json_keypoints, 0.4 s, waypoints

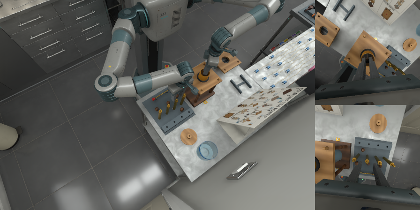R 515 -211 989, 0 0 -100, 0 -100 0, 44. L 494 1 1052, 0 0 -100, 71 -71 0, 13. Base. Camera 805 -566 1901, -31 23 -92, 56 83 2
{"right": {"points": [515.3, -210.7, 1109.2, 515.2, -179.0, 989.2, 515.3, -242.9, 989.3]}, "left": {"points": [494.0, 0.5, 1171.6, 505.6, -10.4, 1051.6, 482.5, 12.6, 1051.7]}, "base": [0.0, 0.0, 0.000]}

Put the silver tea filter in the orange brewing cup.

{"right": {"points": [515.5, -210.6, 1109.2, 515.3, -178.8, 989.1, 515.5, -242.8, 989.2]}, "left": {"points": [494.2, 0.6, 1171.0, 511.8, -16.3, 1050.9, 476.6, 18.7, 1051.1]}}
